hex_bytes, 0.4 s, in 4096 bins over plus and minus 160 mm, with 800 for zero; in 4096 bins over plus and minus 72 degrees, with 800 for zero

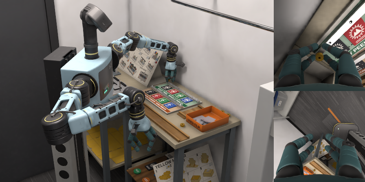R 15 827 1190, 17 98 -4, -96 17 23, 30, tips 19 -23 131, 19 23 131, -19 23 131, -19 -23 131. L 208 983 2174, 0 100 -1, -34 0 -94, 8, tips 18 14 128, 19 -10 128, -19 -17 131, -19 18 130. Base. Camera 1018, -1 44 90, 100 2 0

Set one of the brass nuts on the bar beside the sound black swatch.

800800800800800800BA6800800800800800800800800800800800800802805834800800800F9280080F8078007FA80E8007EF80980081F80B800800800
